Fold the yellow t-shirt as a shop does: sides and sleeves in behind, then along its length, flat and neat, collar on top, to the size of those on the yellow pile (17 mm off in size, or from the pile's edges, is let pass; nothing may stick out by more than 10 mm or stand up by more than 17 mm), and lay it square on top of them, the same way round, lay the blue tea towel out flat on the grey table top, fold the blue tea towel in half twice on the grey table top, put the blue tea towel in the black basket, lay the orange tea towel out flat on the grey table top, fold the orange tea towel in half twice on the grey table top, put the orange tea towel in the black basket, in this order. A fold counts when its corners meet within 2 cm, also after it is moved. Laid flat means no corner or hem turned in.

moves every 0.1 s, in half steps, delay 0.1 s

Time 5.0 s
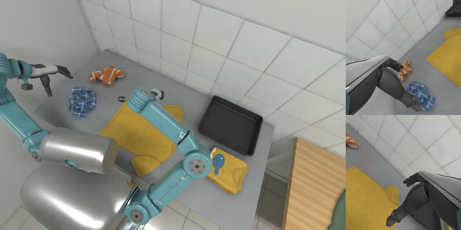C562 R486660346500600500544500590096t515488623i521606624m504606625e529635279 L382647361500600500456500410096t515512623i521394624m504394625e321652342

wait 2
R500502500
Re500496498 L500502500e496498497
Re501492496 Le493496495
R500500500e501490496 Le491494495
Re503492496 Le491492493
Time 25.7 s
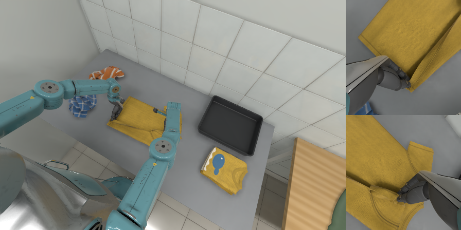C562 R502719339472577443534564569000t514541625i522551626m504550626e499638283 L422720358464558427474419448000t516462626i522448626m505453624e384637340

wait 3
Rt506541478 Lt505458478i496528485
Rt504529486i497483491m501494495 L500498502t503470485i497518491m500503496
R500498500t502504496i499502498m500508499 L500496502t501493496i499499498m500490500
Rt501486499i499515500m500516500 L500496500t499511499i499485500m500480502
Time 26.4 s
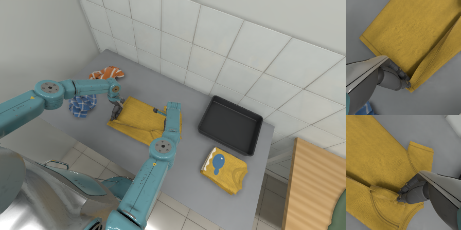C562 R502719339472577443534564569000t515541625i522551626m504550626e499638283 L422720358464559427474419447000t516462626i522448626m504452624e385637340

R500496500t500482499i498518500m500517500 L500494500502500500500t499515499i498481500m500481501
R500496500t501480500i498517499m500513500 L500492500504500499500t499518500i498484499m500485501
R502494500t500491501i499507500m500505500 L502492502t500509500i499494499m500494500
R502494502502500498500t500498501i500501500 L501492504505500497500t500502500e493484509
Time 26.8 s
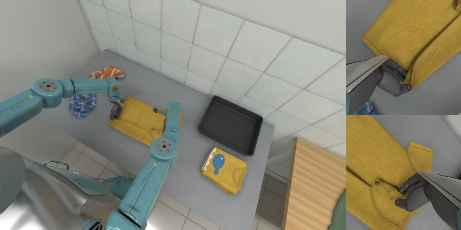C562 R502719339472577443534564569021t515529624i521566626m504566625e500638283 L422719358464559428474419447022t515471624i521433626m504434625e383636341

R501492504507500497500 L503492507507500497500i501502500
R503490505509500495500t500502500i501498500 L503490508508500497500
R505488507511500496500 L504488511509500495500m500501500
R504486511513500496500 L506484513511500494500
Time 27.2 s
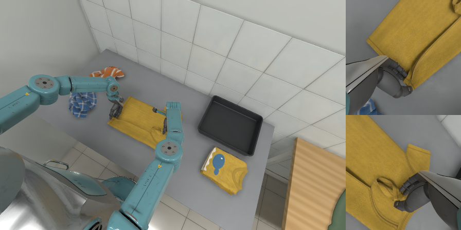C562 R502717339473579445535561571030t515524625i521569625m504569625e505636281 L423718359465563430472422443030t515475624i521431625m504430625e381632342

R504480513515500492500 L508480515515500492500
R506476513520502491500e543470482 L508476517520500489500
R506472511524502487500 L510470518524500487500
R506466511526500486500 L508466517528500486500
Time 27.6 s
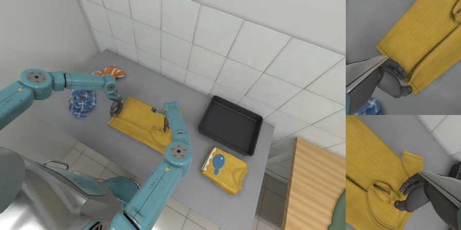C562 R504713343478587455538550578028t515525625i521568625m504569625e513632278 L425714363469573439468432435029t515475624i521432625m504431625e375627345

R504464511528498486500 L508464515530500486500
R505466509528500488500 L506466513528500486500
R503472507524500489500 L505470509524500487500e473464506
R501480504520500491500 L503478505518500490500e481470503
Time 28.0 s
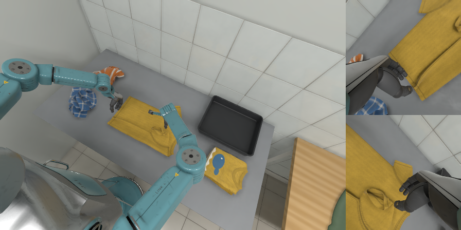C562 R505707345487595472542531585028t515525625i521568625m504569625e522625272 L426708367476586454462448423029t515475624i521432625m504431625e367618348

R500490502 L502488502509500495500
R500496500
R502500500500500500500
hold
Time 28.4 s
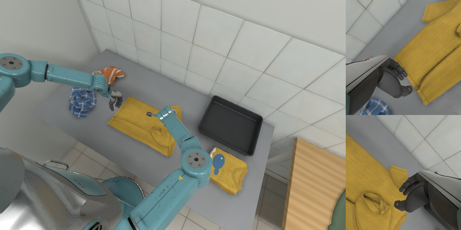C562 R506704346491598483543519588028t515525625i521568625m504569625e525623270 L427704368482591464460459418029t515475624i521432625m504431625e364614348

hold
R491500491 L495502491502500500500
R483502479498500502500 L487506478502500498500
R473506464496500501500 L477512464505500497500
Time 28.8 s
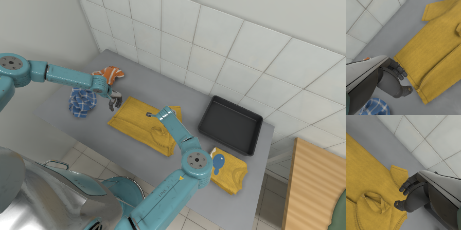C562 R504704345491598483543519588028t515525625i521568625m504569625e525623270 L427704367482591464460460418029t515475624i521432625m504431625e364614348

R467512453495500503500 L473518453507500497500
R467520451495500503500e510502487 L473524453509500495500
R470524455493500503500 L476528458509500495500
R475528464 L481530465507500495500
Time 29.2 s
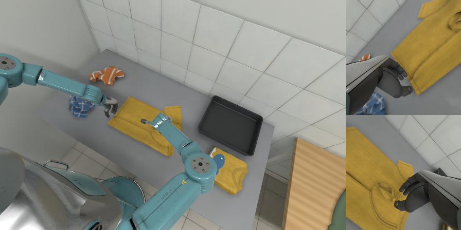C562 R498707335490597480543523587028t515525625i521568625m504569625e527624267 L421708358485594469458466416029t515475624i521432625m504431625e357615348

R481534467496500501500 L484534469507500497500
R486544472496500501500 L489540476507500497500
R489552478 L490542482507500497500e501528496
R492548487 L494536489507500497500e500520498
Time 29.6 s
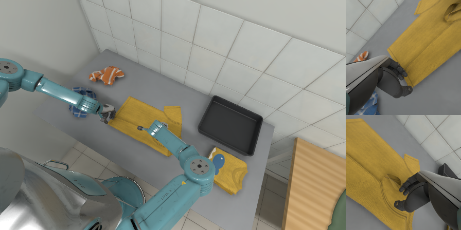C562 R494713329489597477543526587028t515525625i521568625m504569625e527627265 L419715353487596474458471414029t515475624i521432625m504431625e354620347

R495534493 L497526493
R498518498 L500514498502500498500
hold
R500500500
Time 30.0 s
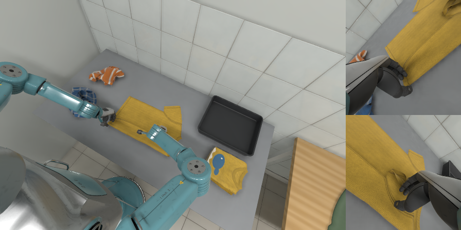C562 R493721327488597477543526587028t515525625i521568625m504569625e526632265 L418721351489597477457474413029t515475624i521432625m504431625e354623347

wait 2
L500500502
R502500502
R503500507 L501500504
R504500511 L505500509
R508500515 L506502511
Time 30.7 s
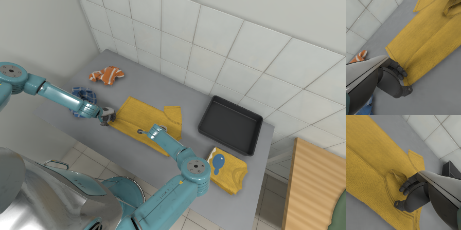C562 R493721328488597477543526587028t515525625i521568625m504569625e526632265 L418721352489597477457474413029t515475624i521432625m504431625e354623347

R510500518 L506502513
R511500522 L506502515
R511500524e490494513 L508500517
R512500526 L508500517
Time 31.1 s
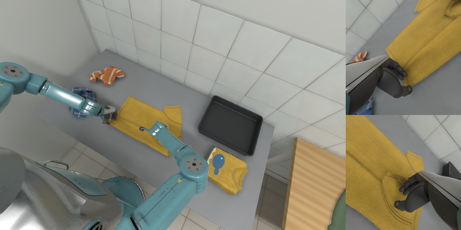C562 R495721332488597476543526586028t515525625i521568625m504569625e524632267 L419721354489597477457474414029t515475624i521432625m504431625e356624347

R514500528 L508500515
R514502528 L508500515
R514500528 L508500515
R514500528 L508500515
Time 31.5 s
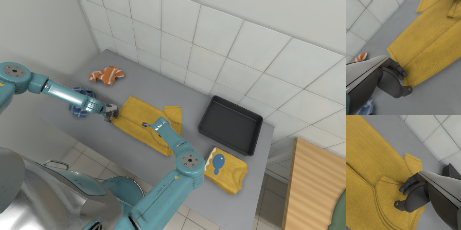C562 R499721338488596476543526586028t515525625i521568625m504568625e522632270 L421721358489597477457474414029t515475624i521432625m504431625e357623347

R514500528 L508500515
R514500526 L506500515
R513500524 L506500513
R511500524 L506500513
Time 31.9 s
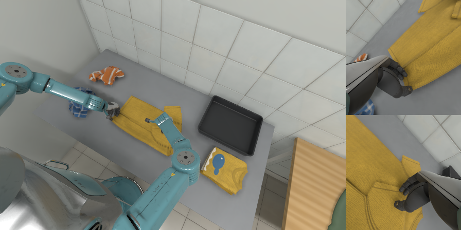C562 R501721344488596476543526586028t515525625i521568625m504569625e518633273 L422721361489597477457474413029t515475624i521432625m504431625e359623347

R511500522 L506500511
R510500518502500500500 L506500511
R508498515 L506500511
R506496513502500498500 L504496511502500498500e508494501
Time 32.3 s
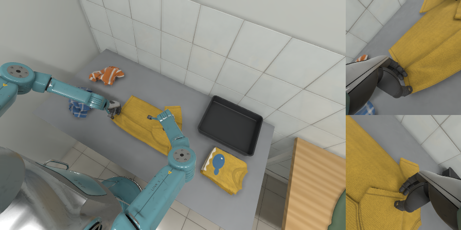C562 R504721348488597477543526587028t515525625i521568625m504569625e515634275 L424721364489597477457474414029t515475624i521432625m504431625e361624347

R506492511505500497500 L504492511504500499500t500495499i500503499m500502499
R504486511507500497500 L505486509504500499500t501490498i499506499m500503499
R504482511 L505480509505500497500t501488498i499507499m500504499
R505476509505500497500 L505476509505500497500t500504501i500497501m500499501
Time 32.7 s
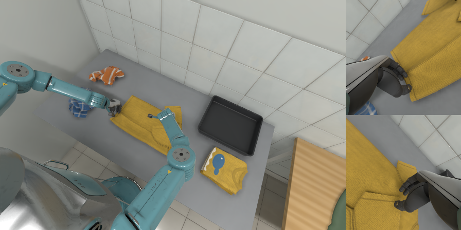C562 R505719351490597480543522587028t515525625i521568625m504569625e515634275 L425719366490597479457477413020t516469623i521436624m504433624e361622347

R505474507505500497500e510478501 L503474507504500499500
R503476505504500499500 L503474507504500499500
R501478504504500499500 L503476507504498499500
R501480504 L501482504
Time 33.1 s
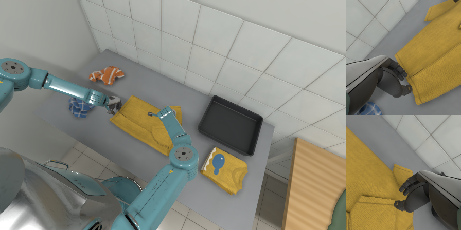C562 R506714352491598483543519588028t515525625i521568625m504569625e517630275 L426714368491598483456481412027t515474624i521432625m504432625e360620348

R502484502 L502486502502500498500
L502490502
R500496500502500498500
L500498500
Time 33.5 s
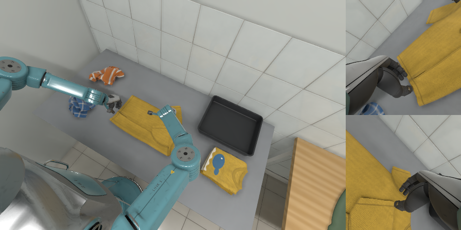C562 R506711353492598484543518588028t515525625i521568625m504569625e518628275 L426711368492598484457482412028t515475624i521432625m504432625e359618348

R500498500500500500500
hold
hold
B501500500
B510500500
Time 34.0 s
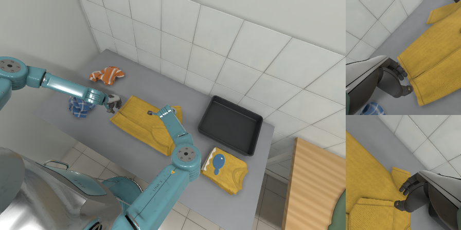C562 R506711353492598485544517588028t515525625i521568625m504569625e518628275 L426711368492598484457482412028t515475624i521432625m504432625e359618348

B524500500
B539500500
B547500500
B545500500
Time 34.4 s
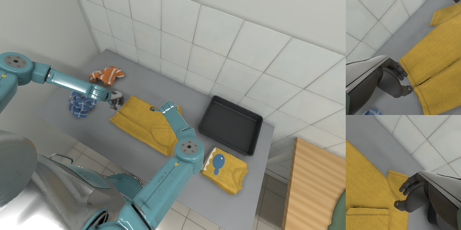C562 R510711361492599485544517588028t515525625i521568625m504569625e522628283 L430711377492598484457483412028t515475624i521432625m504432625e363618356

B535500500
B520500500
hold
hold
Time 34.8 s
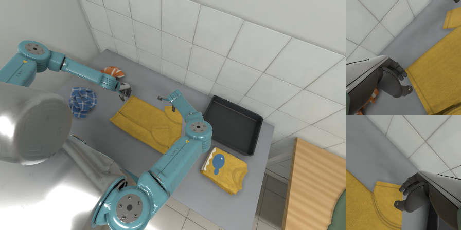C562 R517711376492598484543518588028t515525625i521568625m504569625e529628298 L438711392492598484457482412028t515475624i521432625m504432625e370618370

hold
hold
hold
hold
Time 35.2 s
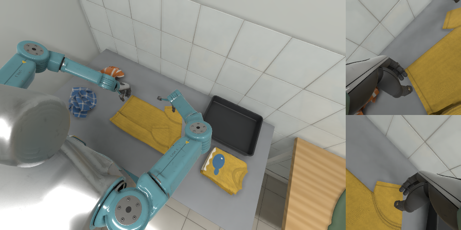C562 R517711375492599485544517588028t515525625i521568625m504569625e529628297 L437711391492598484457482412028t515475624i521432625m504432625e370618370

hold
R505508507505500497500 L509508509505500497500
R510520516511500496500 L517520519511500496500
R511528522515500494500 L525528524515500492500
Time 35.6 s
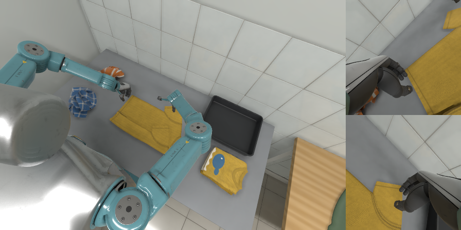C562 R517711376493599486544516589028t515525625i521568625m504569625e529628297 L438711392493599485457484411028t515475624i521432625m504432625e370619370

R513528524515500492500 L526530526518500490500
R513526522515500492500 L524528526515500492500
R509524520513500492500 L521522521513500494500
R506514511509500495500 L512512512
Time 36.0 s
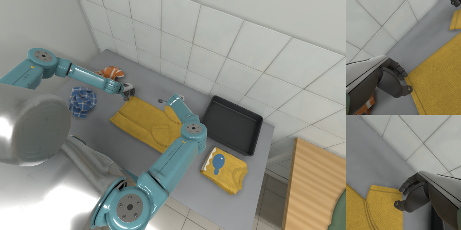C562 R520716380497600495544506590028t515525625i521568625m504569625e526634298 L443717397498600495456495410028t515475624i521432625m504432625e374626369

L504504503504500499500
L500500500
hold
hold
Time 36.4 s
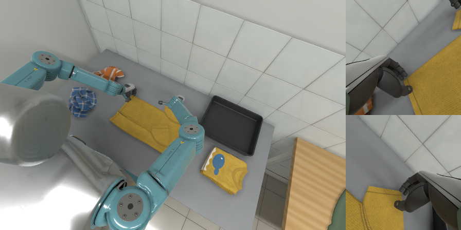C562 R521719382500600500544500590028t515525625i521568625m504569625e525635298 L445719399500600500456500410028t515475624i521432625m504432625e375628368

R502504500 L500504502
R502506502 L500508502
R502510502 L502510502
R502512502 L501510504
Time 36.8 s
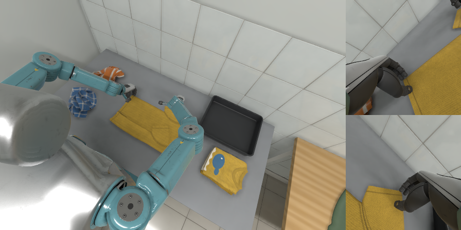C562 R521720383500600500544500590028t515525625i521568625m504569625e524636298 L445720399500600500456500410028t515475624i521432625m504432625e375629368

R502514502 L501512504
R499514504 L500514502
R500512502 L500512502
R502508502 L502508502
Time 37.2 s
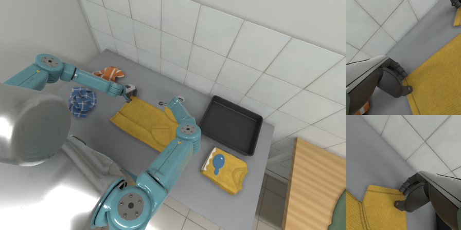C562 R521723383500600500544500590028t515525625i521568625m504569625e522638299 L445723400500600500456500410028t515475624i521432625m504432625e376631368

L502504502
hold
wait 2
R500504500 L500502500
R500506500i499500500 L500506500
